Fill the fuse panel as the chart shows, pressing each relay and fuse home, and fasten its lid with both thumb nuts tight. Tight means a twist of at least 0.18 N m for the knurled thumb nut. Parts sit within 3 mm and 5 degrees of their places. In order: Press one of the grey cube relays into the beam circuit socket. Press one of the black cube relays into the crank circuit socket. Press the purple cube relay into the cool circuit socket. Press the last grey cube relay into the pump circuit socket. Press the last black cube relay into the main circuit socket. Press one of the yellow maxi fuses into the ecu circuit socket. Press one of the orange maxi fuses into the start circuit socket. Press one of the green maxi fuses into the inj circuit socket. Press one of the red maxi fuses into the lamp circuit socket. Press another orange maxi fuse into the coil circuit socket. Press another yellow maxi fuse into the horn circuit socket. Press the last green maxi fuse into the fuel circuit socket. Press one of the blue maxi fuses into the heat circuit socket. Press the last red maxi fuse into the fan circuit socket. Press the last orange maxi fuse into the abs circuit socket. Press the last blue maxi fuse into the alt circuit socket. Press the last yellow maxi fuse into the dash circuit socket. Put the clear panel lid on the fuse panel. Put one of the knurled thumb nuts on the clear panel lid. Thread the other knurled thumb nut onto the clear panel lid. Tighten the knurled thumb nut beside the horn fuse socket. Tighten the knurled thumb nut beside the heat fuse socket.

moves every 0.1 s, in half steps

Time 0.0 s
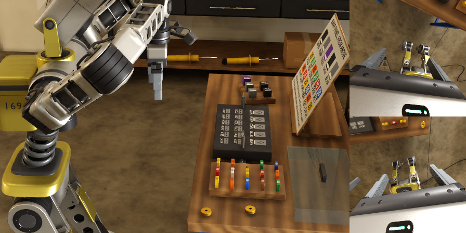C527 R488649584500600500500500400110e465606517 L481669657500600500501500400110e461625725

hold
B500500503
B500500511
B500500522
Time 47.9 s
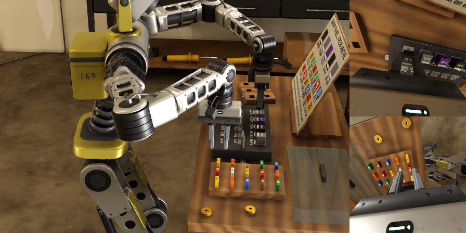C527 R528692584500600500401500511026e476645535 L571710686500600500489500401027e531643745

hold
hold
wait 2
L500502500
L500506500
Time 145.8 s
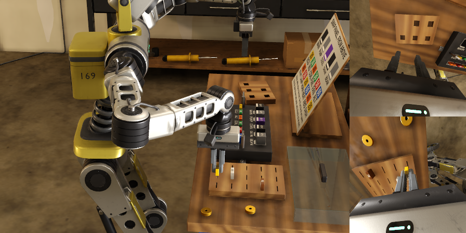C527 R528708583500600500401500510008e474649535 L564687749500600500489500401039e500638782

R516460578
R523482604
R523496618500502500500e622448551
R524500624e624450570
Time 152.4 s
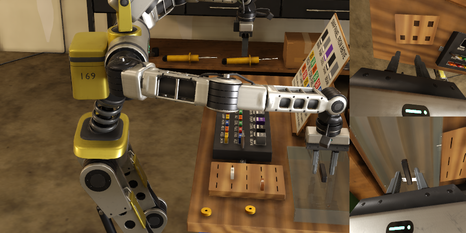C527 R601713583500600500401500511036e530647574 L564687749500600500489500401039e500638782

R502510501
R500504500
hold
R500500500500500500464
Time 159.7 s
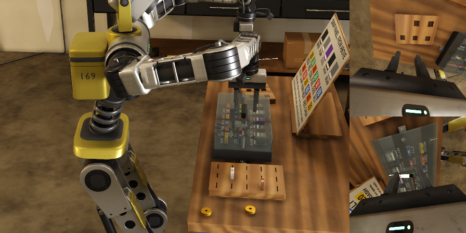C527 R553695641500600500401500511045e527628575 L564687749500600500489500401039e500638782

R494500371
R494500371
R493500369
R493500369e416524423
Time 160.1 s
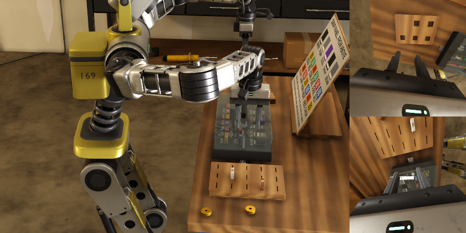C527 R552694613500600501401500511045e511633553 L564687749500600500489500401039e500638782

R494500371e418524436
R494500371e420526447
R495500370
R494502371
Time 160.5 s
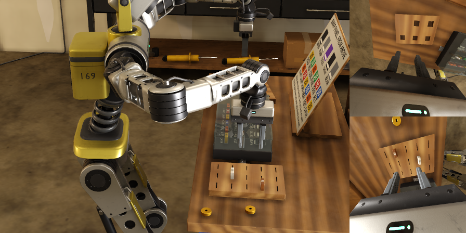C527 R550695589500600501401500511045e493639541 L564687749500600500489500401039e500638782

R494510374
R494524381
R495546406
R498564434
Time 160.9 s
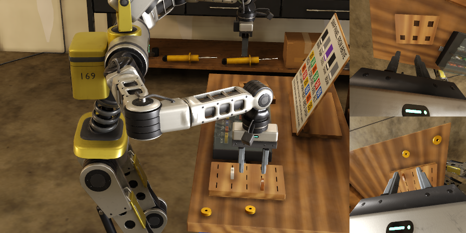C527 R549698563500600501401500511045e481646536 L564687749500600500489500401039e500638782

R501578465
R501582484
R501566496
R500544500
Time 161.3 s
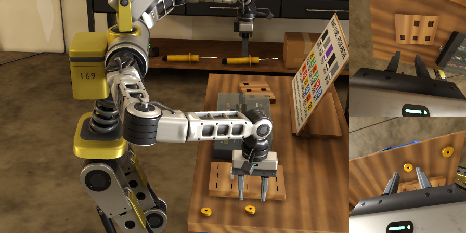C527 R549716556500600500401500511045e481648536 L564687749500600500489500401039e500638782

R500522500
hold
hold
hold
R499510504
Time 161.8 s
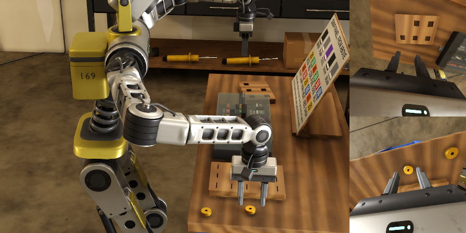C527 R549719556500600500401500511045e481649536 L564687749500600500489500401039e500638782

R498522506
R499528504
R500526500
R500518500
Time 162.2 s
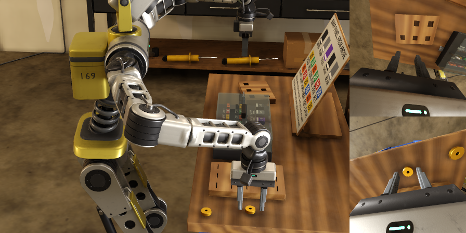C527 R549723557500600500401500511045e482649536 L564687749500600500489500401039e500638782

R500510500
hold
hold
R500500500500500500460
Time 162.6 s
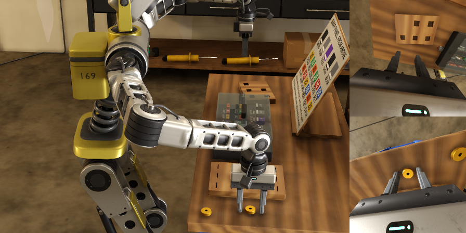C527 R549725557500600500401500511045e482649536 L564687749500600500489500401039e500638782

R500500500500500500460
R500500500500500500467
hold
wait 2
R500482500
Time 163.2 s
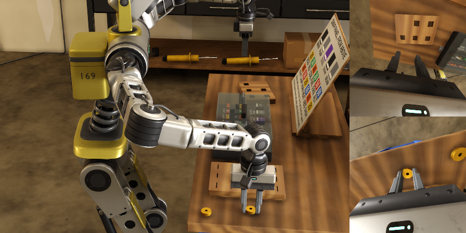C527 R548725557500600500401500511025e482649536 L564687749500600500489500401039e500638782

R500460500
R501428503
R501402506e490484501
R502388523e501474503
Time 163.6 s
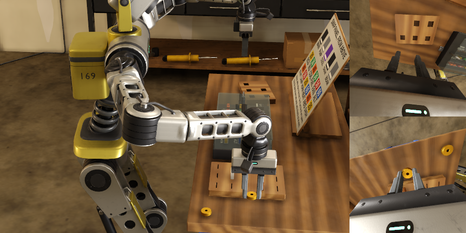C527 R549711557500600500401500511025e480648536 L564687749500600500489500401039e500638782

R502396547e516472505
R505426583e536470511
R507458613e554468519
R509482628
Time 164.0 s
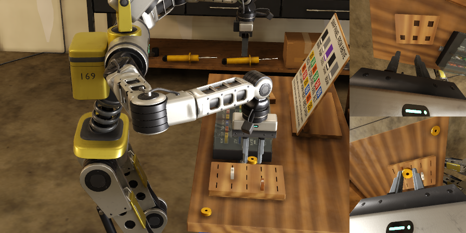C527 R550694574500600500401500511025e487641538 L564687749500600500489500401039e500638782

R510496631
R508500633
R508500633
R510502634e586468566
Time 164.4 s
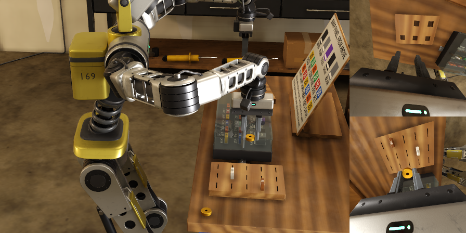C527 R552693602500600499401500511025e504635548 L564687749500600500489500401039e500638782

R510502634e586466581
R510500634e580470589
R510500634
R510500634
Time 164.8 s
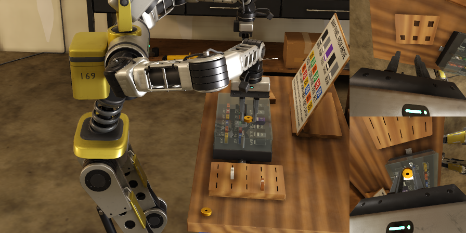C527 R554694630500600499401500511025e522628566 L564687749500600500489500401039e500638782

R510500634
R510500634
R510502634e541496620
R510500634e528496624
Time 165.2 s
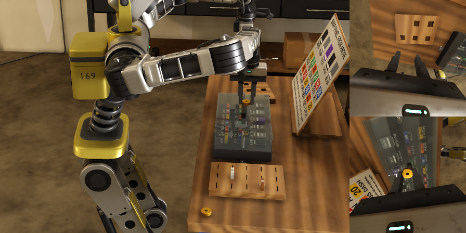C527 R555694658500600499401500511025e533627591 L564687749500600500489500401039e500638782

R511500632
R512500630
R511502625
R507510603
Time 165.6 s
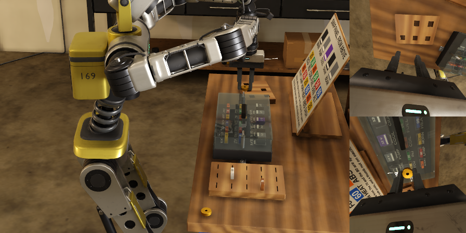C527 R557694686500600499401500511025e535630618 L564687749500600500489500401039e500638782

R507520574
R508530539
R506532513
R503520502
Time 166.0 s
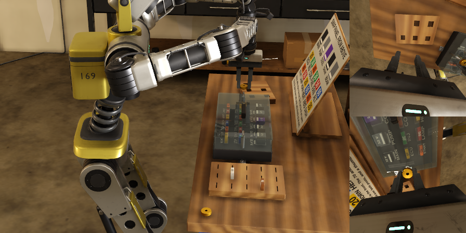C527 R558699696500600500401500511025e534635629 L564687749500600500489500401039e500638782

hold
hold
R501500498
R501502498
R501506498
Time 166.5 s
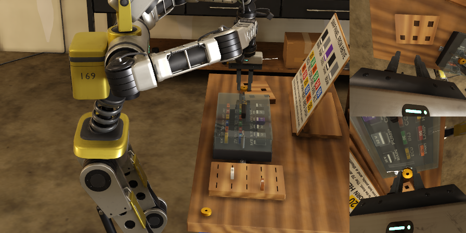C527 R558701696500600500401500511025e534635629 L564687749500600500489500401039e500638782

R501508498
R500510500
R500510500
R500512500
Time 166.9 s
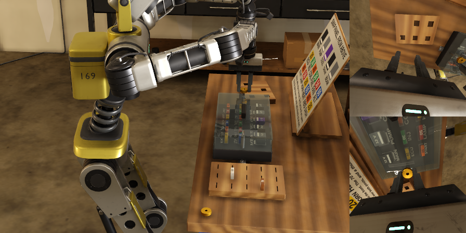C527 R558702697501600500401500511025e535636629 L564687749500600500489500401039e500638782

R501514498
R501512498
hold
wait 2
R501502496
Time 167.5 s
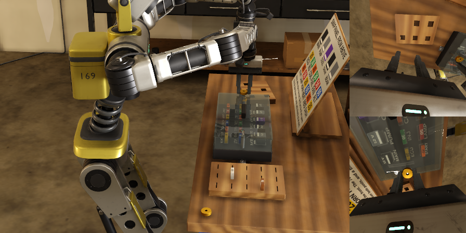C527 R558704697500600500401500511025e535637629 L564687749500600500489500401039e500638782

R501500496500500500517
hold
hold
hold
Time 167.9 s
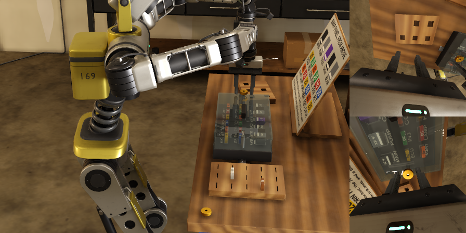C527 R558704696500600500401500511042e535637629 L564687748500600500489500401039e500638782

R501496503
R502482501
R499466497
R495456485500498500500
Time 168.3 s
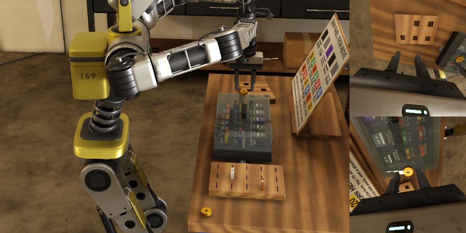C527 R558700696500600500401500511042e535635628 L564687749500600500489500401039e500638782

R490454467500494500504
R484468437500484500500
R475488407499474502500
R469498386499466502500
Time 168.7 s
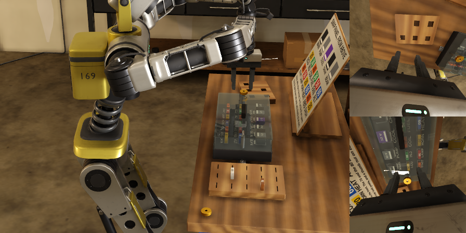C527 R554694680500600500400500497046e536630614 L564687749500600500489500401039e500638782

R467500375500462500500e492484375
R465500371500460500500
R465502371499460502500
R467502373499458502500
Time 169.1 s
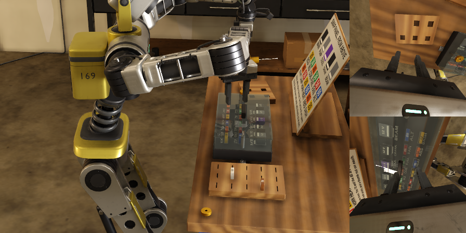C527 R547694653500600501405500468046e532628587 L564687749500600500489500401039e500638782

R465502371497458501500
R465500371497460501500e436512383
R465500371499460502500e422518386
R465502371499460502500e408524392
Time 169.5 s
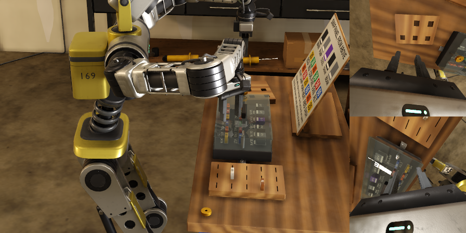C527 R539694626500600501419501441046e518631561 L564687749500600500489500401039e500638782

R466502370497460501500e397532398
R465502371497460501500e386540408
R465500371497460501500e379546422
R465500371499460502500e373554438
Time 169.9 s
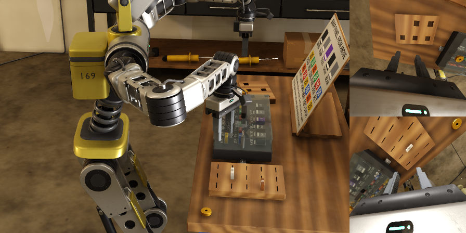C527 R532693599501600501440501420046e494639541 L564687749500600500489500401039e500638782

R466500370499458502500e371554456
R466502370497458501500
R465504371497460501500
R467514375497462501500
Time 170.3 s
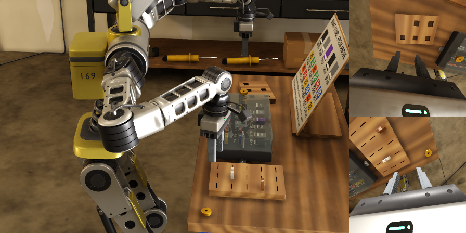C527 R525694572501600501466501406046e467651534 L564687749500600500489500401039e500638782

R470528382497462501500
R477548408497466501500
R483566439498472503500e452524507
R490582465498482503500
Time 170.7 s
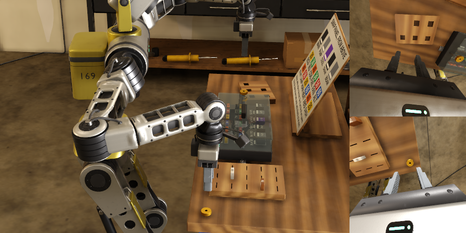C527 R520705555500600501488501401046e452658535 L564687749500600500489500401039e500638782

R497584483497492501500
R499568494
R499546497
R500524500500500500500
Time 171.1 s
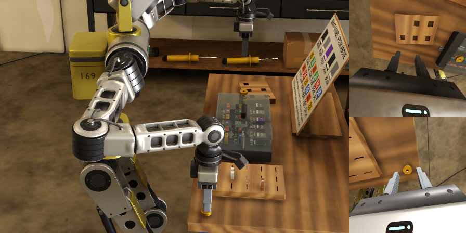C527 R520718554500600500490500401046e450658536 L564687749500600500489500401039e500638782

R500508500
hold
hold
R496510502
R493522503
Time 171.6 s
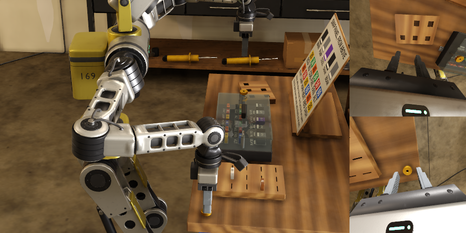C527 R520720554500600500490500401046e450658536 L564687749500600500489500401039e500638782

R494528501
R498526499e502506501
R500518500
R502508501
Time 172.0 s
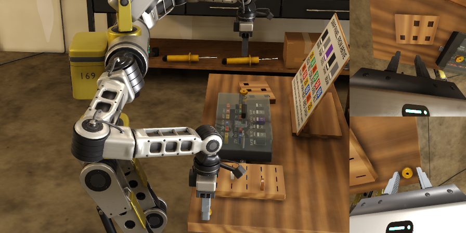C527 R519725554500600500490500401046e450658536 L564687749500600500489500401039e500638782

hold
R500500500
R500500500501500498460
R500500500501500498460
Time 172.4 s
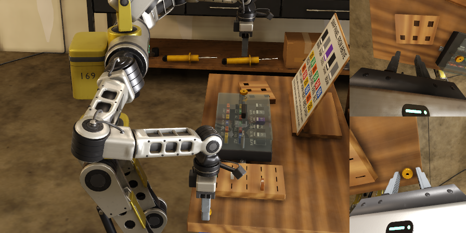C527 R519725555500600500490500401028e450658536 L564687749500600500489500401039e500638782

R500500500500500500472
hold
hold
hold
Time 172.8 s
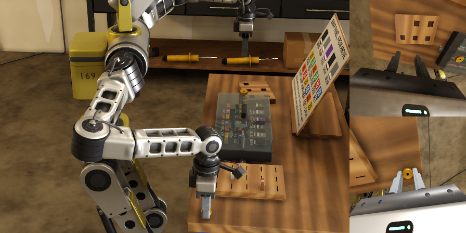C527 R519725555500600500490500401027e450658536 L564687749500600500489500401039e500638782

R500484500 L499500487500494500503
R500462500 L498502474500484500500
R500430500 L497502465500464500500
R501404503500498500500 L496502462500446500500
